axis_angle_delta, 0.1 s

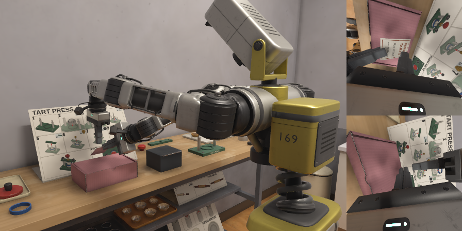R 564 241 137, 84 32 -45, 47 -1 88, 0. L 623 242 148, 4 0 -100, 100 -3 4, 0. Base. Camera -349 704 434, 74 -65 -18, -66 -75 0

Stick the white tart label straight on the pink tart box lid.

right position: -0.3 -0.1 -0.6; rotation: 0.30 -0.95 0.02 0.1; gripper: 0.0
left position: -0.1 0.0 -0.6
base: 0.0 0.0 0.0
